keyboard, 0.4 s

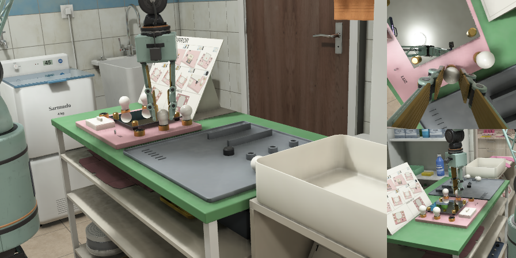R -119 353 1456, 0 100 0, 100 0 -2, 37. Base. Camera 430, -2 27 96, 100 7 0

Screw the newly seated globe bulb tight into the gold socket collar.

> a1 e35 x8
